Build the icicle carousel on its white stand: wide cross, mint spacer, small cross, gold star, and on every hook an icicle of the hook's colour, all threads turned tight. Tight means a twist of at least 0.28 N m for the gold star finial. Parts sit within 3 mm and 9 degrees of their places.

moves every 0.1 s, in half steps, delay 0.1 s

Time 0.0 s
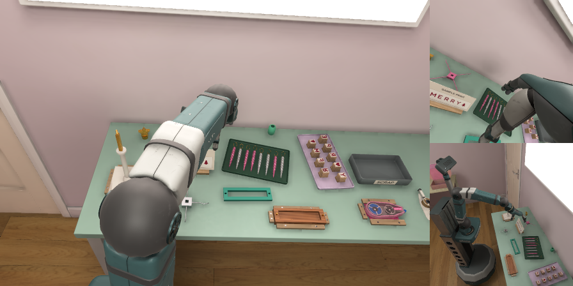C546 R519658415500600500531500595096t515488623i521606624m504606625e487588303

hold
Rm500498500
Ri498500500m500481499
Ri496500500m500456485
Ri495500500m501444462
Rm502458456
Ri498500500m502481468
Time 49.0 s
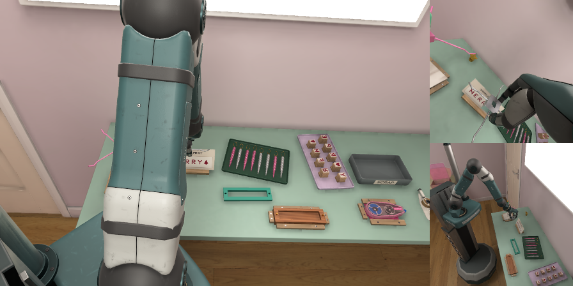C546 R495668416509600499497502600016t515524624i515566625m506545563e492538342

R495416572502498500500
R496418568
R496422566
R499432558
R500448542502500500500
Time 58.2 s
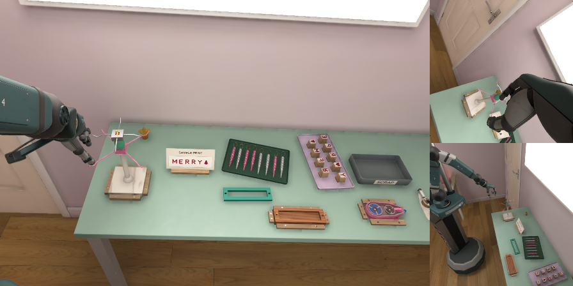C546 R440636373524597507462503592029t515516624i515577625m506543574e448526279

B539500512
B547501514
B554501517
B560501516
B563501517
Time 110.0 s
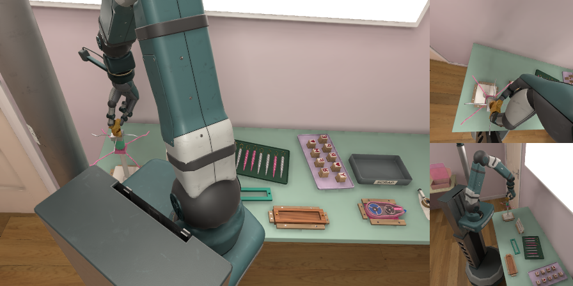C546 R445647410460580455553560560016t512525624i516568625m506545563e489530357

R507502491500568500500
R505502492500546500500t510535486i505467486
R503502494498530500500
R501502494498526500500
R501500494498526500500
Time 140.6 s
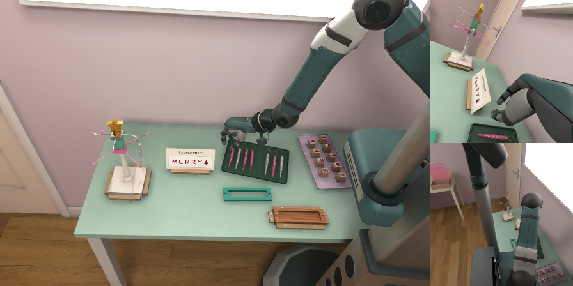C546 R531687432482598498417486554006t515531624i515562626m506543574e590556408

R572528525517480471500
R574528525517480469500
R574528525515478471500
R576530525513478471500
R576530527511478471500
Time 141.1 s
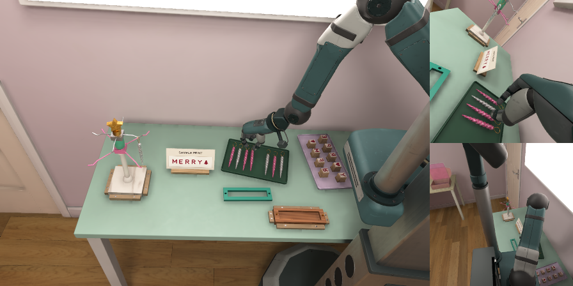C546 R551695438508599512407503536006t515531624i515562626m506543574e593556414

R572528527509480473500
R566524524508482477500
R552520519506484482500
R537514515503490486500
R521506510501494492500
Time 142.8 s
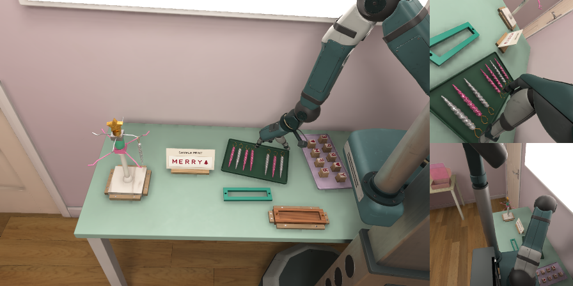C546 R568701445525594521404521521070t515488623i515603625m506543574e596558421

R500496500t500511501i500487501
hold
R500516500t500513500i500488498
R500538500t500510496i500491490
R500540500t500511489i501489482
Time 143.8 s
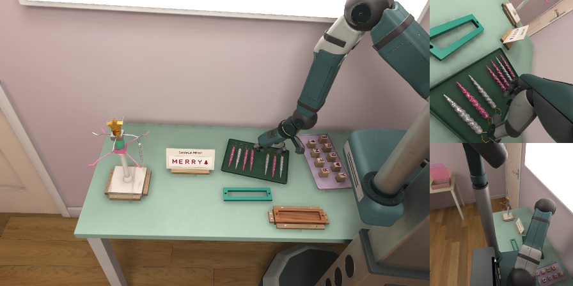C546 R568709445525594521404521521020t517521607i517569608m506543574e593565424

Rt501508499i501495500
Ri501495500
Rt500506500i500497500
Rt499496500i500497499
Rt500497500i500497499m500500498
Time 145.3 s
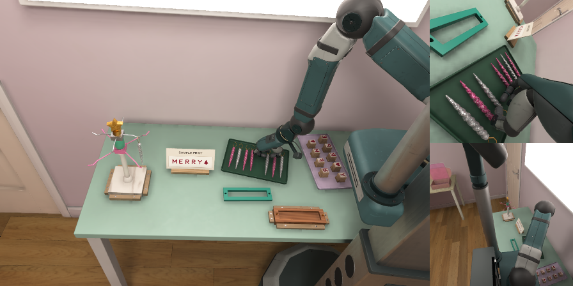C546 R568716445525594521404521520006t518532607i518562608m506543574e590572426

hold
hold
R500500500
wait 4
R500502500
hold
hold
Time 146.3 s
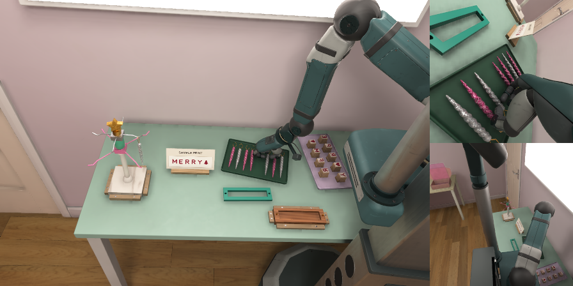C546 R568717445525595521404521520005t518532607i518562607m506543574e590573426

Rt500505500i500496501
hold
Ri500495500
Ri501495500
Rt500498499i500498499
Rt500500498i500497498m500500497
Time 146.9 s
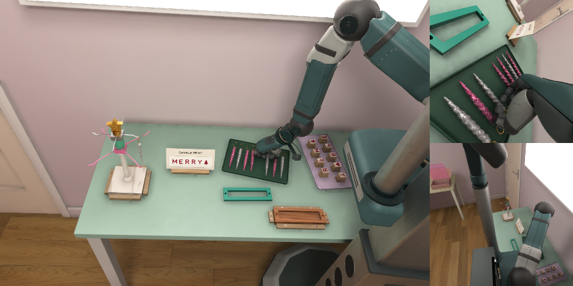C546 R568717445525595521404521520000t518535607i519558609m506543574e590572426

Ri500498498
Rt500503498i500497499m500500497
Rm500500497
Rm500500497
Rm500500497
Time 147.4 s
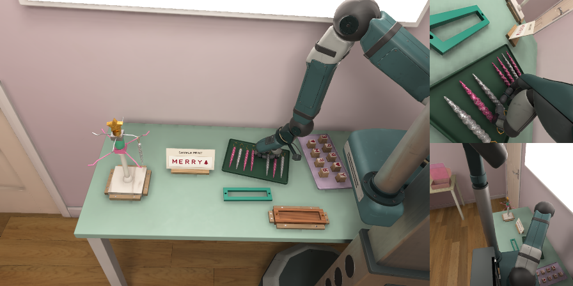C546 R568717445525595521404521520001t518534606i518557608m506543570e590573426

Rm500500497
R496500500504500504500
R492498501509500511500
R492498501511498513500
R492500501509498511500
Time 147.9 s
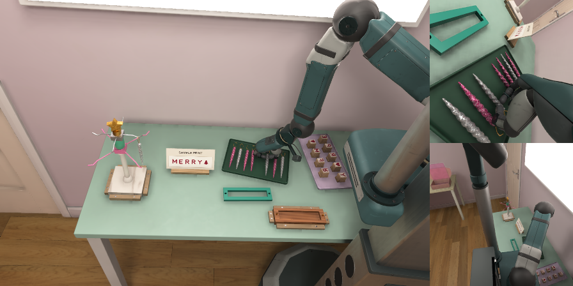C546 R566717445520595525403515521001t517534606i518557608m506543567e589574426

R494500501505500507500
hold
hold
hold
Rt500501500i500499499
Rt500499500i500499500
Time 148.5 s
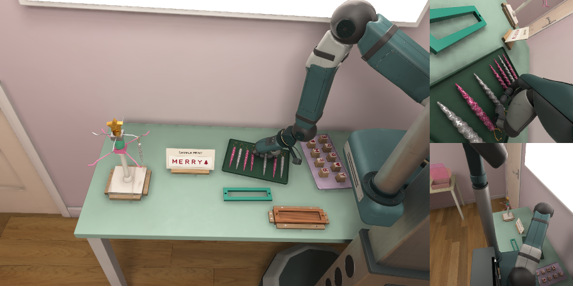C546 R565717445516595528403510521001t517534606i518557608m506543567e588575426

Rt500498500i500502500
Rt500496500i499504500
Rt500497500i499506500m500500501
Rt500499500m500500502
Rt500501500m500500506
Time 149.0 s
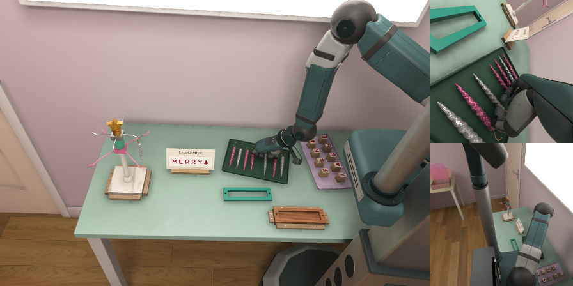C546 R565717445516595528403510521007t517531606i518561608m506543567e588575426

hold
Ri500500499m500500505
hold
R502500500
R504502500i500499500m500501501
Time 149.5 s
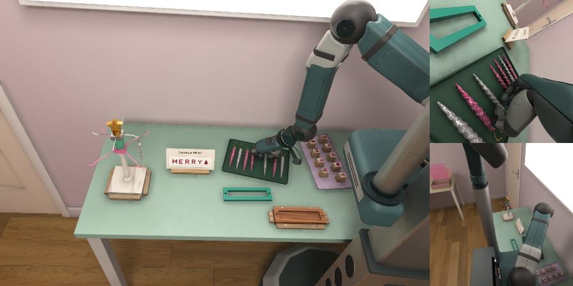C546 R565717445516595528403510521006t517532606i518563608m506543574e588575426

hold
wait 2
R500500498
R500502500
R500502500
R500500500
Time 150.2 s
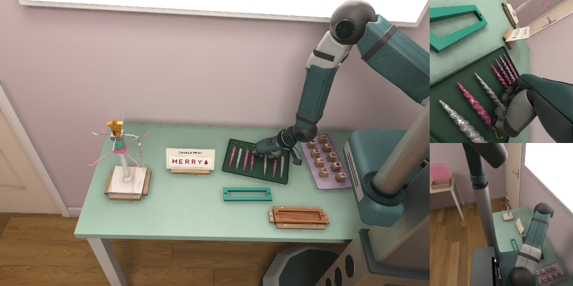C546 R566717445516595528403510521006t517532606i518562608m506544574e588575426

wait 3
R500502500
hold
hold
Rt500504500i500495500
hold
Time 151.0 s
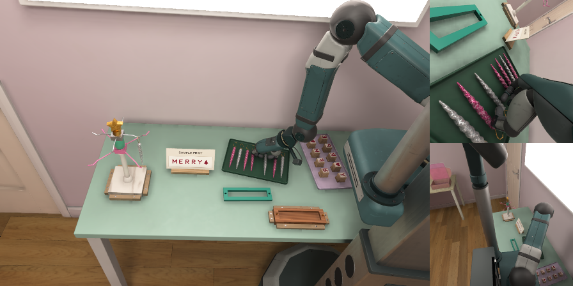C546 R566717445516595528403510521006t517532606i518562608m506544574e588575426

Rt500504500
Ri500495500
Rt500499499i500499499
Rt501501498i501497498m500500497
hold
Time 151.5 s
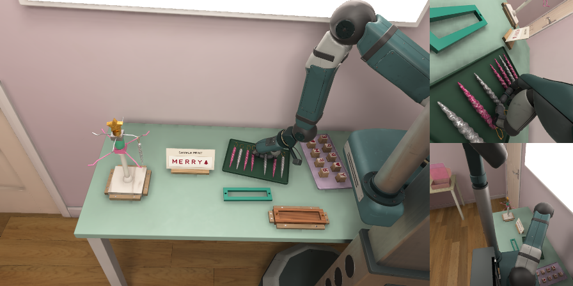C546 R566717445516595528403510521002t517534606i518558608m506544574e588575426

Rt501503499i501497499m500500497
Ri500497499m500500497
Rm500500497
Rm500500497
R500498500t500503499m500500497
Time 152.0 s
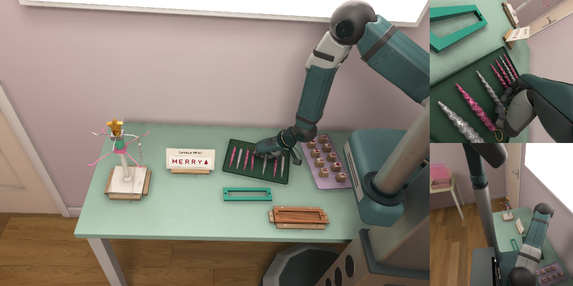C546 R566717445516595528403510521001t518534606i519557607m506544569e588575426

R500486500
R498472500t500502499m500501498
R494458495502496500500t500501500i501498500m500500499
R483446488504490500500m500500501
R464438475508480503500i500498499
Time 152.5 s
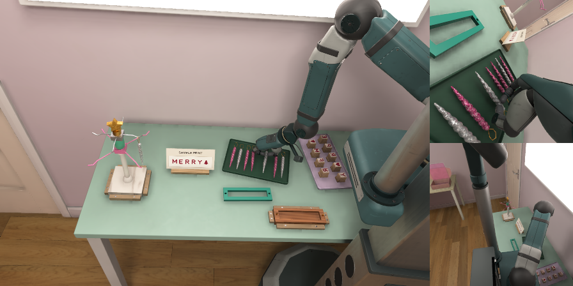C546 R564710444515594529402510519001t518534606i519557608m506544566e590567423

R445436461514472505500t500503499i500498499
R434442454516468505500
R430450453516466505500m500500501
R430456451518466506500
R428456449517466508500
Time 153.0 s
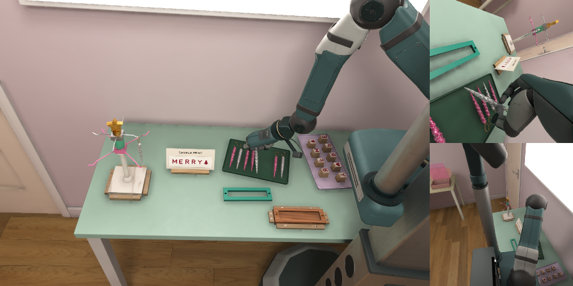C546 R548695435501590544400505492001t518534606i519556608m506544568e590557409

R424458449519466508500
R422460449519468510500
R423462447519468510500
R423462447519468510500
R419462446521470510500i500497499m500500499
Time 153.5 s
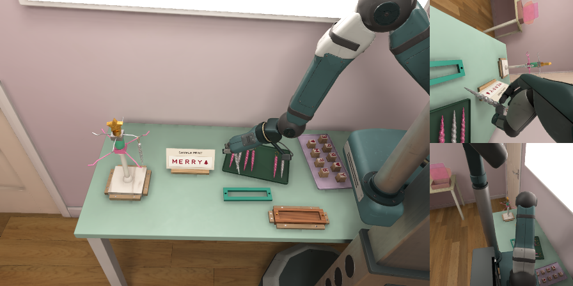C546 R527683422479580557407502463001t518534606i519557608m506544568e588554397

R419462446521470510500t500504498
R417462446521470512500i500496498m500500498
R415464444523472512500i501496498m500500498
R415464444523472512500
R413466446525474512500m500501498
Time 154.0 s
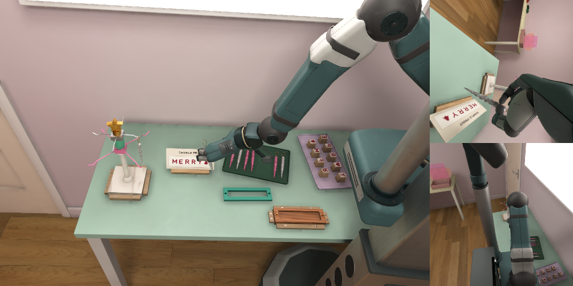C546 R503672408455564563421504439001t518535606i519556608m506544566e585555388

R413468446527474515500
R412470448527474515500
R410472447527476513500
R410474449529478513500
R412478452529478513500
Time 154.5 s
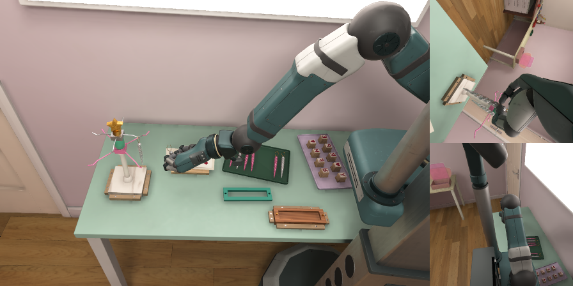C546 R478663395434541563436513424001t518535606i519556608m506545564e579562381

R412482454531480513500
R414486458531482513500
R415492464531484513500
R422500475529486511500
R433508488527490511500
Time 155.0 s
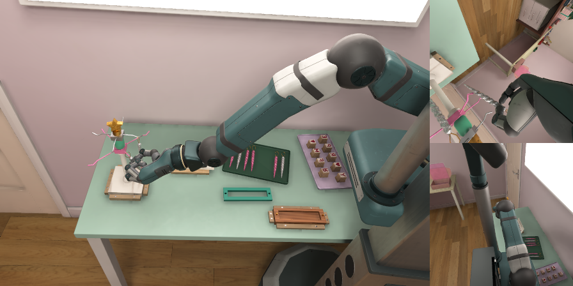C546 R453658384420515558447529420001t518535606i519556608m506545564e571578377

R459514508517496508500
R484518521
R499512516502502500500
R501504506t500503499i500497498m500499501
Rm500499502
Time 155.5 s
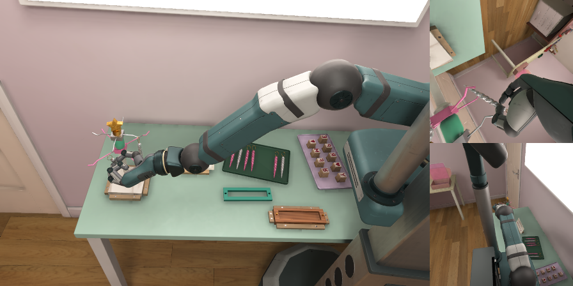C546 R446661386418505557448536423001t518535606i519556608m506545564e569585378

Rm500499503
hold
hold
R504502502492502495500
R506502505485504491500
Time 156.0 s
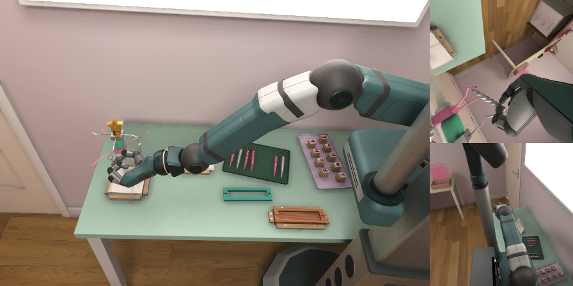C546 R446661386419506558448536422001t517534607i519556608m506544567e569585378

R505502507479508484500
R507504507476510480500
R506504505474510479500
R504504500474512479500
R502504498476512480500
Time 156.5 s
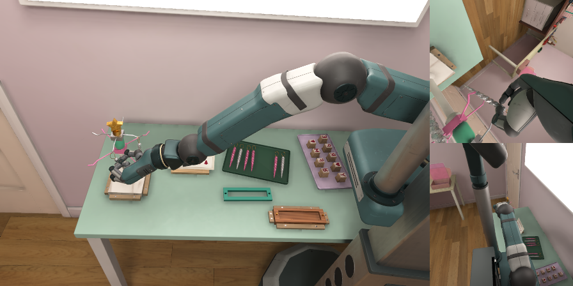C546 R447663388427531560446527420001t517534607i519556608m506544567e570581379

R500504496478512480500
R500502496481510484500
R500502496487508489500
R500500498493504493500
hold
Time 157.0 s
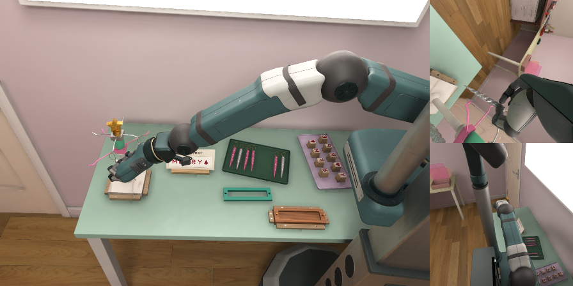C546 R448665387438551560442522421001t517534607i519556608m506544567e570582379

hold
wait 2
R501504508500502500500
R500508518
R500510520500502500500
R501508516500502500500
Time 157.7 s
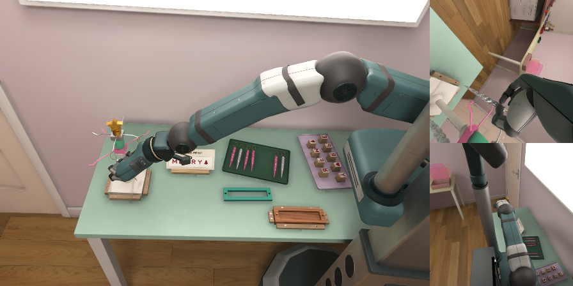C546 R448666389439552560441522422001t517534607i519556608m506544567e569583380

R501508514500502500500
R501508514500502500500
R501510514500502500500
R501510514
R503510512500502500500
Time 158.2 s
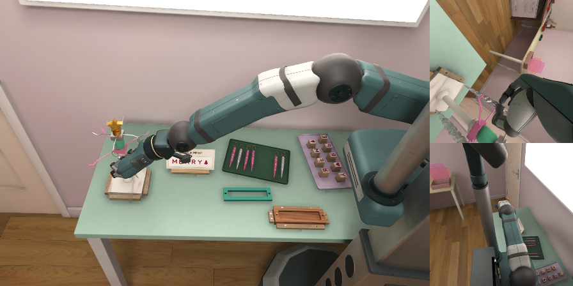C546 R448669393441552561440522423001t517534607i519556608m506544567e569585381

R503510508
R504506504
hold
hold
hold
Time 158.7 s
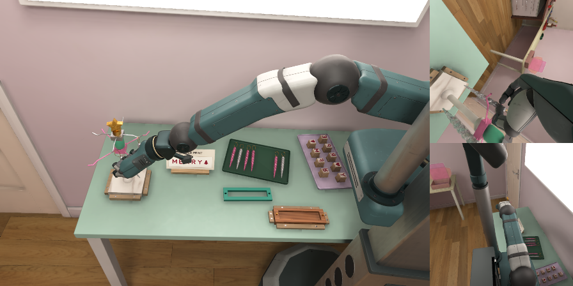C546 R449670395441552562439522424001t517534607i519556608m506544567e569585382

hold
R501492492
R500486482500498500500
R500484476500496500500
R500486476
R498484478500496500500
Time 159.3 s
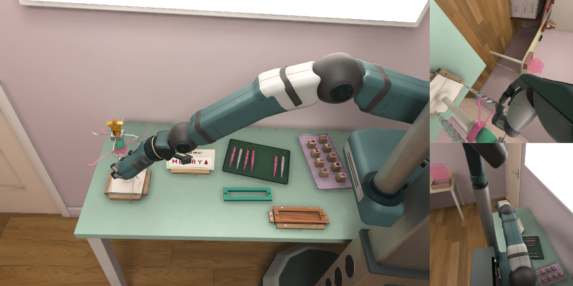C546 R448667390440552561441522422001t517534607i519556608m506544567e569583380

R494482481
R489480489t501503498i500498499m500500501
R486482495
R490488497
hold
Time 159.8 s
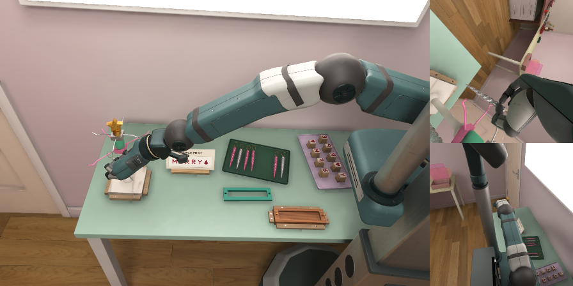C546 R446663388439552560442522422001t518535606i518557608m506544568e569583379

hold
hold
hold
R499506506
R499512512
R499514516500502500500
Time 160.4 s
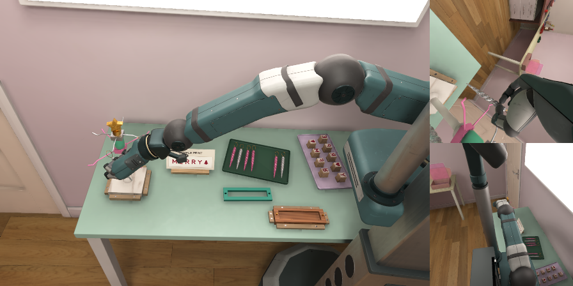C546 R446664389439552560442522422000t518535606i518557608m506544568e569584379

R501512516
R501510514500502500500
R501508514500502502500
R501508514
R501510514500502500500
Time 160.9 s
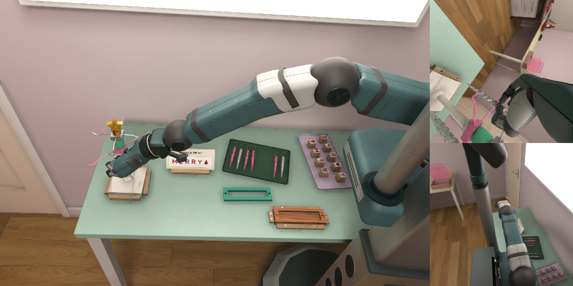C546 R445667393440551561440522423000t518535606i518557608m506544568e568586381

R501510510
R501510508
R501506506
R502502502
hold
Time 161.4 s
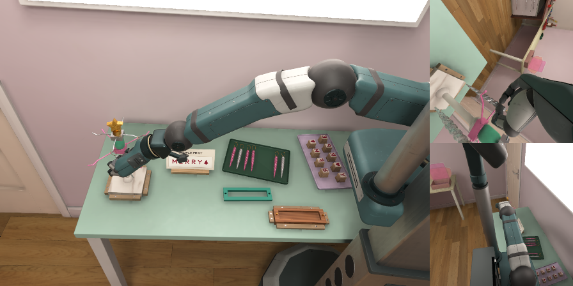C546 R446669395441552562439522424000t518535606i518557608m506544568e568588382

hold
hold
Rt500501499i500499499
Rt501500500i500499500
Rt500498500i500502500
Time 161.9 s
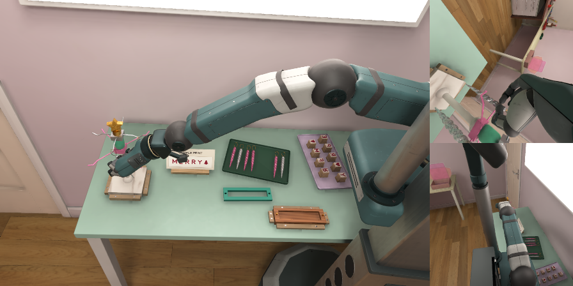C546 R446669395441552562439522424001t518535606i518557608m506544568e568588382

Rt500495501i500504500
Rt499497500i499506500m500500501
Ri499504500m500500502
Rt500501500m500500505
Rt500501500m500500502
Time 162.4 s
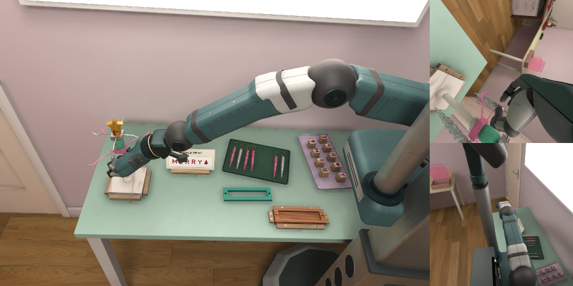C546 R446669395441552562439522424007t518531606i518562608m506543570e568588382

R504496496m500500502
R513490489m500500502
R526482482494502497500
R540480482489506493500m500500502
R549482489477514486500
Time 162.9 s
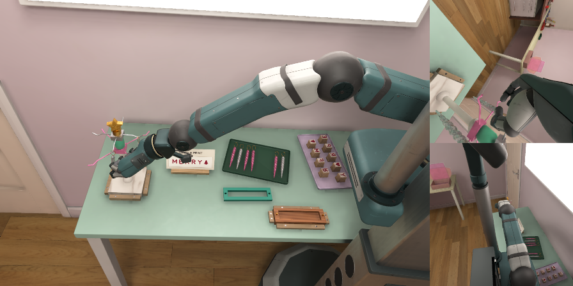C546 R451666391443555560439520424006t518532606i518563608m506543573e570580381

R558488501466528479500
R561494514458538476500
R558498520458542474500
R554502523458546474500
R554504525460548474500
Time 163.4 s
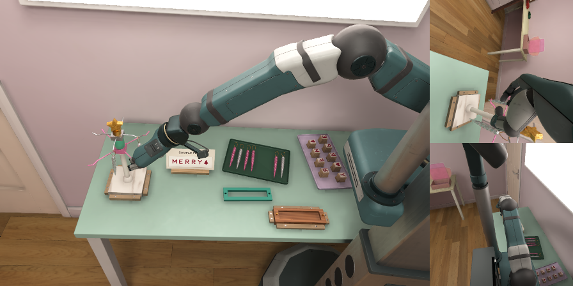C546 R468666394477584548419510443006t518532606i518563608m506543574e575569383

R554506527464548475500
R552506529466550475500
R552510529468552477500
R550510529470554477500
R552510529472556477500
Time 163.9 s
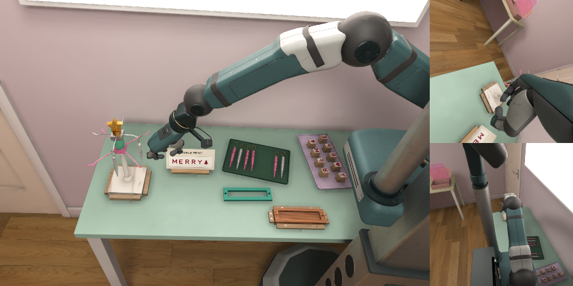C546 R483669400514597521403518483006t518532606i518563608m506543574e577566388

R552512529474556477500
R552514529476556478500
R552514529478556478500
R554514529480558478500
R554514529482558476500
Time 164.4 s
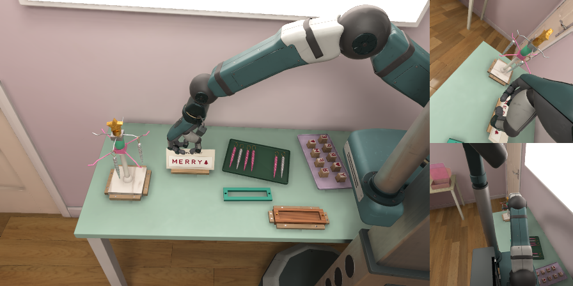C546 R498673406536592485412539528006t518532606i518563608m506543574e579565394

R556516529484560476500
R556516529486560477500
R556516527488558477500
R556516527490560477500
R542514520494546481500
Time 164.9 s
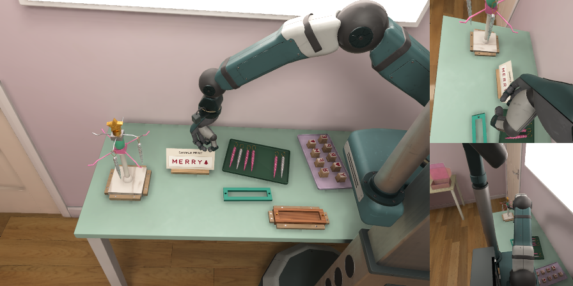C546 R514677413537580453450560562006t518532606i518563608m506543574e580565400

R519506510497522492500
hold
hold
hold
R525506510497524490500
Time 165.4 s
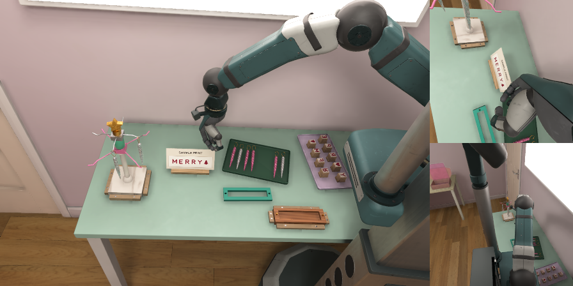C546 R516677414535578449458562566006t518532606i518563608m506543574e580566401

R548514523496550480500
R558518527496560474500
R558518525498560474500
R558518523501558472500
R558516522501558470500
